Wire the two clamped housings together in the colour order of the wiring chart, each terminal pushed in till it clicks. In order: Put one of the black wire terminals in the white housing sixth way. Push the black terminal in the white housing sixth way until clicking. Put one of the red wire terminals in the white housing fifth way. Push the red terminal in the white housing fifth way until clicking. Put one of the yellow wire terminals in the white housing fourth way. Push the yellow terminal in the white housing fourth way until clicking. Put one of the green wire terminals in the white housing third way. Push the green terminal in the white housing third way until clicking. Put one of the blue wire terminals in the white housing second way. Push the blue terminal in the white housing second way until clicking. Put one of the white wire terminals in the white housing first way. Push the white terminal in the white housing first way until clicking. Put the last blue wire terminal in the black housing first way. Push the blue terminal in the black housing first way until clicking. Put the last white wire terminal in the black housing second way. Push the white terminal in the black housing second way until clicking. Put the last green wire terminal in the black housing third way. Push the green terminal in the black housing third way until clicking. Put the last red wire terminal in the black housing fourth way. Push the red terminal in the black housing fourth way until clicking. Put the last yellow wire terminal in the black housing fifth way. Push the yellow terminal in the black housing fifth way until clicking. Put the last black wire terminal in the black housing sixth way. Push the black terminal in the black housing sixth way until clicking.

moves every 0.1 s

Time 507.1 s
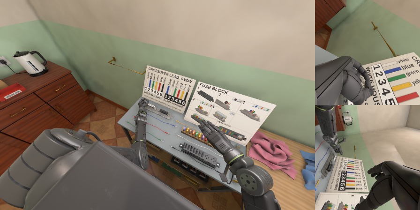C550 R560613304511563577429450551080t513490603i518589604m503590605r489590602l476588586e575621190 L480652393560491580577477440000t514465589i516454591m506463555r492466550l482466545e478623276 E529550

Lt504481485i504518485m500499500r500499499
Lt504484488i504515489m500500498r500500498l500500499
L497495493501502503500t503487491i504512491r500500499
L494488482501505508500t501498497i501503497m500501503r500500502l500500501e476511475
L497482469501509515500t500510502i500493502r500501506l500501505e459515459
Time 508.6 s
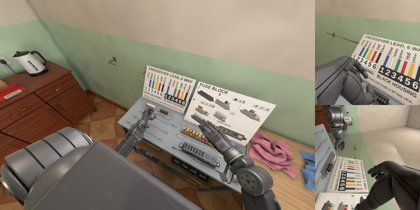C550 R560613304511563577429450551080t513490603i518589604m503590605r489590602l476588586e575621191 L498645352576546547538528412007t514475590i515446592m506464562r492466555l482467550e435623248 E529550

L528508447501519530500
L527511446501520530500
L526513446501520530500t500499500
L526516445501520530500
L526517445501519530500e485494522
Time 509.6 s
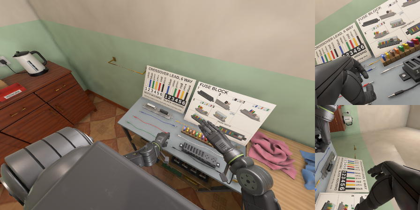C550 R560613304511563577429450551080t513490603i518589604m503590605r489590602l476588586e575621190 L518658310533592520465532412006t515474591i515447592m506464562r492466555l482467550e423619257 E529550

L509507479
hold
L501501497
hold
hold
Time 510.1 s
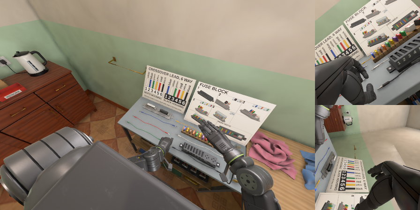C550 R560613304511563577429450551080t513490603i518589604m503590605r489590602l476588586e575621191 L520660305525595518456528415006t515474591i515447592m506464562r492466555l482467550e425621258 E529550

L510509501494501509500t500501500
L520518501489502517500t500497498i500504498m500500499l501500500
L526525501485503522500t500499500i500501500m499500500
L524526500486504520500t500496498i500504498m500500499
L517523500490503514500t500501501i500499501m500500501e533508518
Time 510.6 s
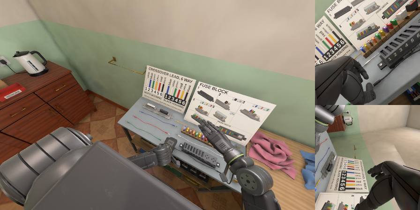C550 R560613304511563577429450551080t513490603i518589604m503590605r489590602l476588586e575621190 L526667305507600505451508413003t515472590i515449591m505464562r492466555l482467550e438625264 E529550

L509520499494502508500
L503516499
L500513499
hold
hold
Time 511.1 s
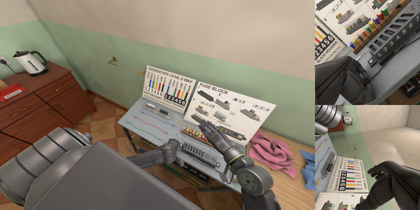C550 R560613304511563577429450551080t513490603i518589604m503590605r489590602l476588586e575621191 L528674305500600500449500414005t514473591i515448592m505464563r492466555l482467550e443626267 E529550

hold
hold
L499501500
hold
hold
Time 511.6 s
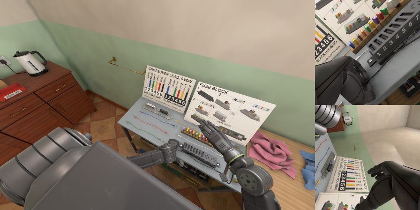C550 R560613304511563577429450551080t513490603i518589604m503590605r489590602l476588586e575621190 L528675305500600500449500414005t514473591i515448592m505464563r492466555l482467550e443626267 E529550

hold
hold
L500501499
L500502499
hold
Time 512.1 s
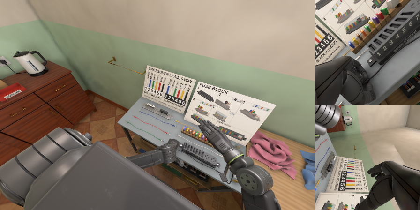C550 R560613304511563577429450551080t513490603i518589604m503590605r489590602l476588586e575621191 L528675305500600500449500414004t514473591i515449591m505464563r492466555l482467550e443626267 E529550

Li499500500
hold
hold
Lt500495500i500504501
L499500499
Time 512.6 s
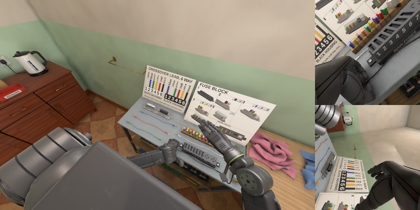C550 R560613304511563577429450551080t513490603i518589604m503590605r489590602l476588586e575621191 L528675305500600500449500414003t514472590i515449591m505464563r492466555l482467550e443626267 E529550

Li500504501
Lt500497500i500504500
Li500505500
Lt500501500i500501500
Lt501499498i501502498m500500498r500500499l500500499
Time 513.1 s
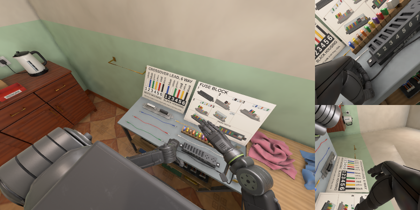C550 R560613304511563577429450551080t513490603i518589604m503590605r489590602l476588586e575621191 L528675305500600500449500414000t514469591i516454592m505464563r492466555l482467550e443626266 E529550

Lt501497497i501503498m500500497r500500497l500500498
Lt501495498
L499498500t500496499m500500497l500500498
L499495500i500504499r500499498
L500491500t500496498i500505498r500499499
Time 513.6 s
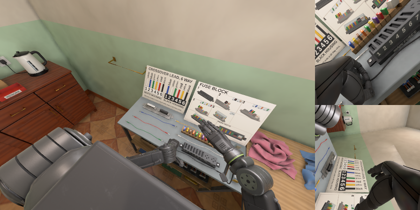C550 R560613304511563577429450551080t513490603i518589604m503590605r489590602l476588586e575621191 L528674305500600500449500414000t515468590i516454591m506464559r492466552l482467547e443626266 E529550

L500488500t501495497i501506497
L500485499t501493497i501507496
L499483499l500499500
L494482503500500498500t501492496i502508495
L482483512499500494500t501491496
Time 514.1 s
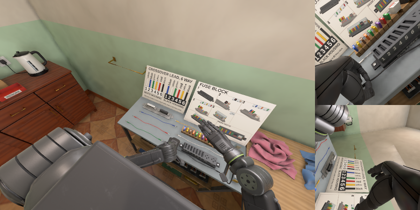C550 R560613304511563577429450551080t513490603i518589604m503590605r489590602l476588586e575621191 L528669305500600500449500414000t515468590i516454592m506464558r492465552l482466547e442626267 E529550

L468484523498500488500t501491495i502509494m500500499l500500499
L453483533497501482500e435474519
L443481540496501477500t502490494i500511493r500500499e422461524
L436478545495501474500
L435477549495499472500t502488494i503512493
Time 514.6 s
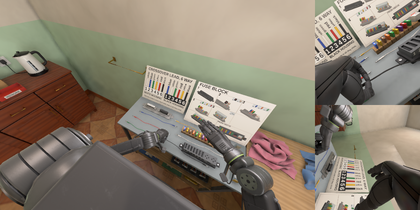C550 R560613304511563577429450551080t513490603i518589604m503590605r489590602l476588586e575621190 L511662318524597495449508414000t514467590i516455592m506464557r492465551l482466546e418615274 E529550

L435476552494497470500
L440477555494493469500t502487492i503513491m500499499r500500499l500500499
L446479557493489468500
L453482558492485468500t502486491i503514490
L461485556491482469500
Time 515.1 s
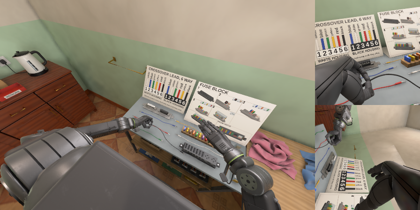C550 R560613304511563577429450551080t513490603i518589604m503590605r489590602l476588586e575621190 L490653339562578491463519409000t514467590i516455592m506463556r492465550l482466545e398593283 E529550

L468488554490479471500t503485490i503515489m500500499r500499499
L476490550490477472500
L482493547489476474500t503484489i503516488l500499499
L487495545489475475500
L491496543488474476500t503482488i503517487m500500499
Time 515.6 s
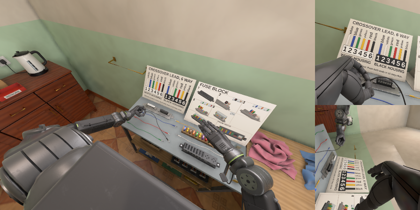C550 R560613304511563577429451551080t513490603i518589604m503590605r489590602l476588586e575621190 L480648360587549505499513401000t514467590i516455592m506463555r492465549l482466544e400593287 E529550

L494497542488473476500
L497498540488473476500t504481487i504518486r500500499
L498499539489473476500
L500501538490472477500t504480486i504519485m500500499
L501502537491471477500
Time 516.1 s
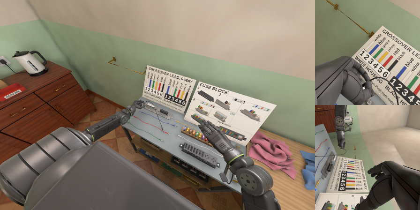C550 R560613304511563577429451551080t513490603i518589604m503590605r489590602l476588586e575621190 L478646378592521533535492407000t514467590i516455592m506463554r492465548l482465544e413609281 E529550

L503506534493470478500t504479484i505519484l500500499
L505510530496469480500
L509515523500469483500t505478483i505520483r499499499
L513520514504471488500
L515521507506475492500i505521482m500499499
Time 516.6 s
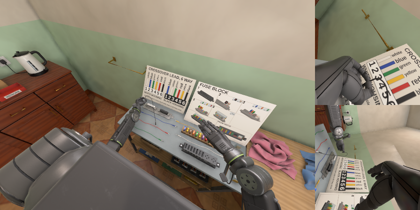C550 R560613304511563577429451551080t513490603i518589604m503590605r489590602l476588586e575621190 L478648391575499567564476427000t514467591i516455592m506463554r491464548l481465543e446625275 E529550

L514519503506479495500
L512514501505485497500
L509509499503491499500
L505504499
L502502499500498500500
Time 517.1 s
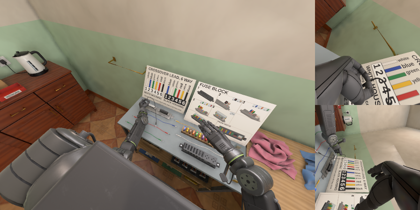C550 R560613304511563577429450551080t513490603i518589604m503590605r489590602l476588586e575621190 L482653393560491580577478440000t515467591i516455592m506462553r491464547l481465543e460626277 E529550

hold
L500499499
hold
hold
hold
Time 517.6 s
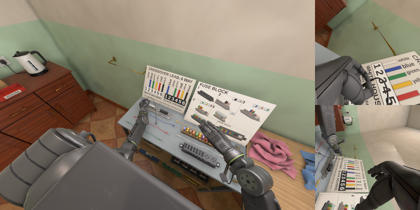C550 R560613304511563577429450551080t513490603i518589604m503590605r489590602l476588586e575621190 L482653393559491580577477441000t515467591i516455592m506462553r491464547l481465543e461626277 E529550

hold
hold
hold
hold
hold
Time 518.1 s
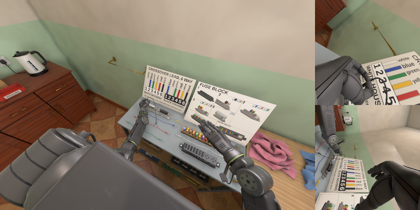C550 R560613304511563577429450551080t513490603i518589604m503590605r489590602l476588586e575621190 L482653393559491580577477441000t515467591i516455592m506462553r491464547l481465543e461626277 E529550

hold
hold
hold
hold
hold
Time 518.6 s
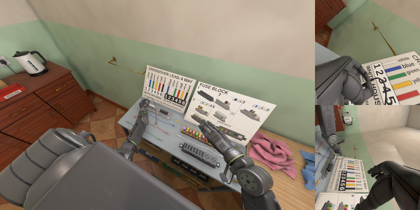C550 R560613304511563577429450551080t513490603i518589604m503590605r489590602l476588586e575621190 L482653393559491580577477440000t515467590i516455592m506462553r491464547l481465543e461626277 E529550

hold
hold
hold
hold
hold
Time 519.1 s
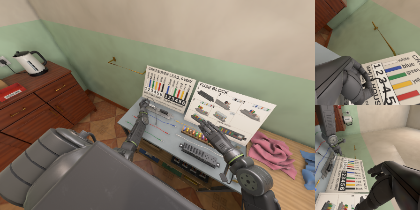C550 R560613304511563577429450551080t513490603i518589604m503590605r489590602l476588586e575621190 L482653393559491580577477440000t515467590i516455592m506462553r491464547l481465543e461626277 E529550

L508499494
L517498489
L522497486
L523498486
L519500489
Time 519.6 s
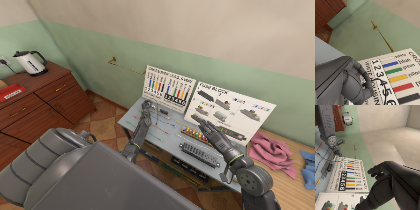C550 R560613304511563577429450551080t513490603i518589604m503590605r489590602l476588586e575621190 L488653390559491580577477441000t515467590i516455592m506462553r491464547l481465543e465626274 E529550

L515503492e504500498
L509506496e497500503
L504507499e494499507
L501505500e495499506
L500503500
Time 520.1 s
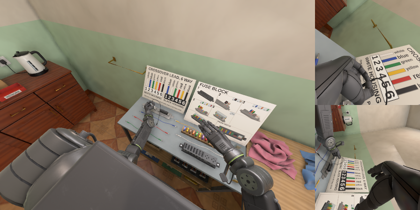C550 R560613304511563577429450551080t513490603i518589604m503590605r489590602l476588586e575621190 L492655388559491580577477441000t515467590i516455592m506462553r491464547l481465543e466626274 E529550

hold
hold
hold
hold
hold
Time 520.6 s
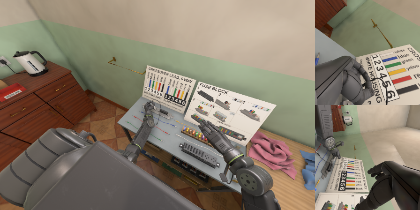C550 R560613304511563577429450551080t513490603i518589604m503590605r489590602l476588586e575621190 L492655388559491580577477441000t515467591i516455592m506462553r491464547l481465543e465626275 E529550

hold
hold
hold
hold
hold
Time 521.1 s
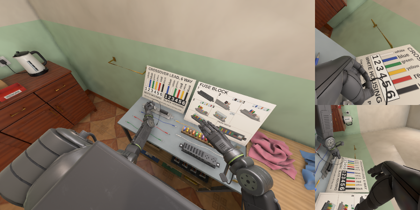C550 R560613304511563577429450551080t513490603i518589604m503590605r489590602l476588586e575621190 L492655388559491580577477440000t515467591i516455592m506462553r491464547l481465543e465626275 E529550

L502501500
L503503501
L503504501
L502504500
L500504499
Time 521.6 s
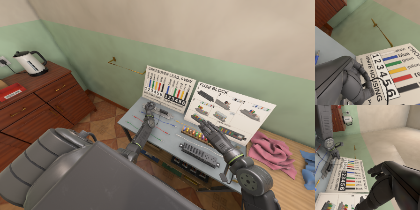C550 R560613304511563577429450551080t513490603i518589604m503590605r489590602l476588586e575621190 L493657389559491580577477440000t515467591i516455592m506462553r491464547l481465543e465626276 E529550

L500504499
L500504499
L500504499
hold
hold
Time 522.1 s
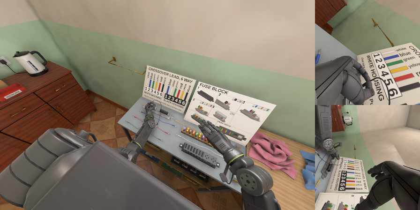C550 R560613304511563577429450551080t513490603i518589604m503590605r489590602l476588586e575621190 L493658389559491580577478440000t515467591i516455593m506462553r491464547l481465543e465626277 E529550

hold
hold
hold
hold
L500502498500501501500t503480486i505519484r500500499
